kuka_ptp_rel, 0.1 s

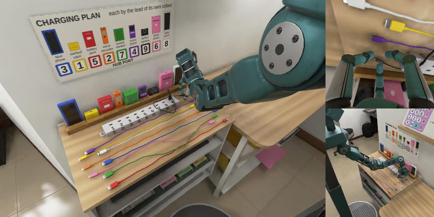R joints 22 36 64 -33 -87 -94, 559 -243 24, 19 5 -98, 28 95 10, 32, tips 0 -24 152, 21 12 153, -21 12 152. Torso joints 692. Base. Camera 10 283 592, 61 -42 -67, -55 -83 1

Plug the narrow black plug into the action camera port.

PTP_REL {A1 0.01, A2 0.02, A3 -0.05, A4 0.01, A5 0.01, A6 0.00}
GRIP(31.7)
